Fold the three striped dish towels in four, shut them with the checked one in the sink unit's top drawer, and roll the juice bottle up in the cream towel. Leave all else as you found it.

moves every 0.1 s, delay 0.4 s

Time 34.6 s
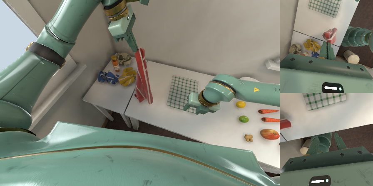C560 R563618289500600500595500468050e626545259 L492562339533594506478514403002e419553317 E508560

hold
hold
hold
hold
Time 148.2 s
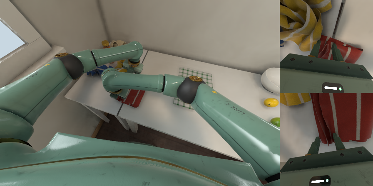C560 R465627317490597520592517464044e541568291 L483627355482598503591518463037e433561313 E508560

R487499503502499505500 L488499504501500505500
R489496503502500505500 L488496503501500504500
R494489502501500503500 L490490501
R497483501 L490485500
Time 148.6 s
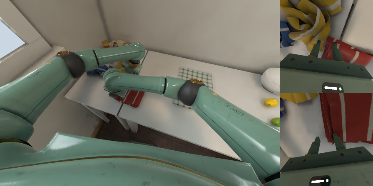C560 R460626319480595523590527465044e542570290 L478626356471596507588529463037e435560313 E508560

R497481500500500501500 L491484499
R505480497500500500500 L490483499500500499500
R521479493500500498500 L488479497499500497500
R532478489499500496500 L487477496499500496500
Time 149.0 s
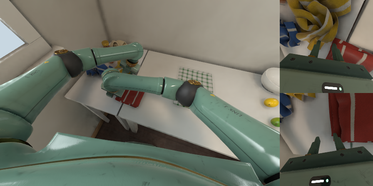C560 R455624321474593525588533467044e540570289 L473625358467594509587534464037e432559314 E508560

R536478488498501496500 L487476495499500496500
R536478488498501495500 L486477495499500496500
R535478488498500495500 L486477496499500495500
R535478487498500495500 L487476496499500495500
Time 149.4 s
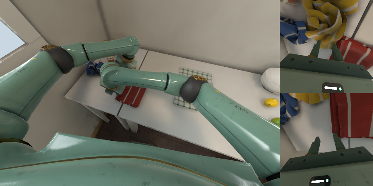C560 R459616319474593525588533467044e544567292 L469617357469595508587532464037e425555314 E508560

R536477487498501495500 L487476495499499495500
R536477488498501494500 L487477495499499496500
R535478488498500494500e525477502 L486477496499500496500
R527483490498500496500 L489482497499500497500
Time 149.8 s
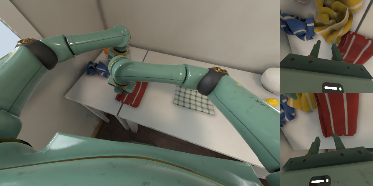C560 R474606314480595523590527466044e557561295 L463607356475597508589526463037e415549313 E508560

R514491494 L495491498499500498500
hold
L500500500
hold
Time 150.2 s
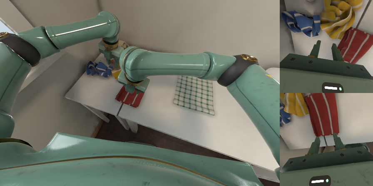C560 R489597309487597522591520465044e568551297 L457597354482598507591519463037e406544311 E508560

R499504500 L502504492499500497493
R495513503499500501500 L504514480498500490500
R492519505498500501500 L505522472497500486493
R491520505499500501500 L506524470496500484500
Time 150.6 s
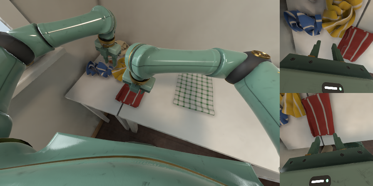C560 R492595308488597520592519464044e571549297 L456595354484599506591517463037e404543310 E508560

R492520504499500502500 L507523469495500483492
R492521504 L507523469495500484500
R492521504499499501500e494521495 L506523469496500484494
R492520505499499502500 L506522469496500484500
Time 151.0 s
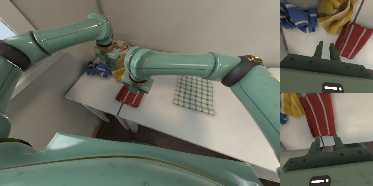C560 R491600309488597519591519464044e570553296 L457600347496600503593505463023e398547306 E508560

R492520505499500502500 L506522468496500483491
R492520505499500502500 L507522468496500483500
R501493498500500500500 L500498500500500499500
R505484496501500499500
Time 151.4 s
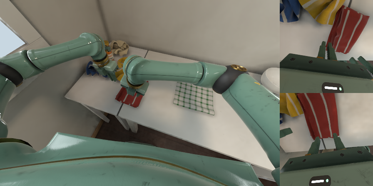C560 R487608311486597517591520464044e567561295 L460609335516599498591484463008e388556297 E508560

hold
R500500499
hold
B500498496
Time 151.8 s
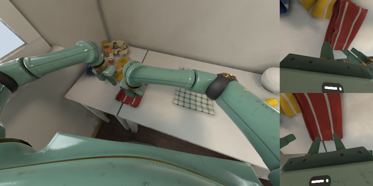C560 R485613312484597515591521464044e565565293 L461613330526596495589474463000e385558294 E508560

B500491484
B499482466
L501500501
hold
hold
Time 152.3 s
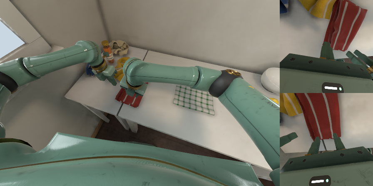C560 R486611312484597516591521464044e566563294 L461612330527596495589474463000e385558294 E508560

hold
hold
hold
hold
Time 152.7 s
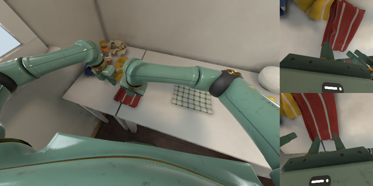C560 R486611312485597516591520464044e566563294 L460612330527596495589474463000e385558293 E508560

hold
hold
hold
hold
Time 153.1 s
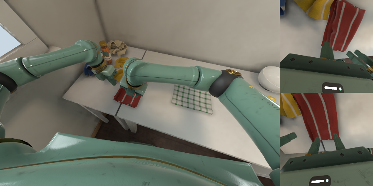C560 R486611312484597516591520464044e566563294 L460612330527596495589474463000e385558294 E508560

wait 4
L501495513502500505500
L502490526504499509500
L504487531504499511500
L503487531504499512500
L503487531505499512500
L503488528505499511500
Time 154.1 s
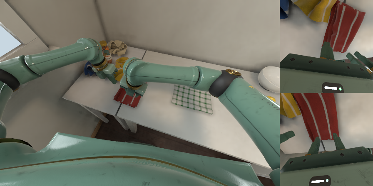C560 R486611312485597516591520464044e566563294 L461611334522597497590478463000e387557295 E508560

L501492518
L500496507501500502500
hold
hold
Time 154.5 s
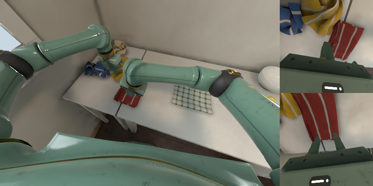C560 R486611312485597516591520464044e566563294 L462606347506600503593496464000e397553305 E508560

L501500499
hold
hold
L501500498
